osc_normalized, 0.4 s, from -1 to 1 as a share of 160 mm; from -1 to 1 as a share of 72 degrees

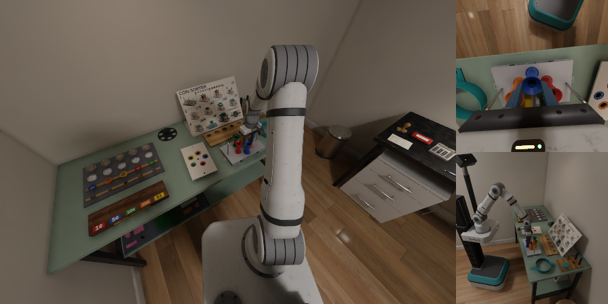R 570 -58 122, 0 0 -100, -40 92 0, 37. Base. Camera -3 140 749, 63 -9 -77, -14 -99 0

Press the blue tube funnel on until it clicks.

[-0.002, 0.002, -0.033, 0.000, 0.000, 0.000, 0.32, 0.000, 0.000, 0.000]
